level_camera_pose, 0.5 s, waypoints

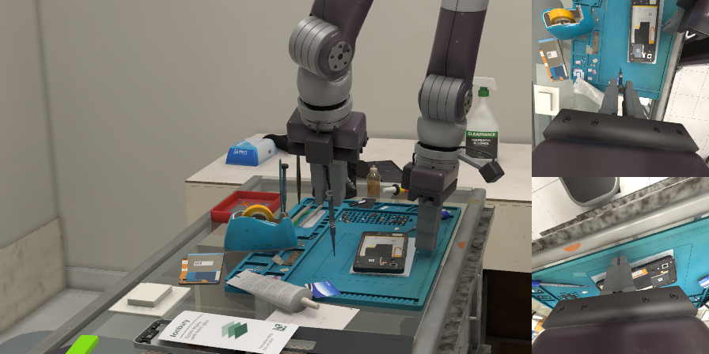R 230 458 1281, -10 99 5, -44 0 -90, 2. L 77 344 1165, 6 94 34, 93 7 -35, 14. Base. Camera 486, -1 26 96, 100 3 0
R557614570490599505456500410002 L519586541506594534593507465014 B500500500

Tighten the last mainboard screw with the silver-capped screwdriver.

R557613570490599505456500410006 L519586541506594534593507465000
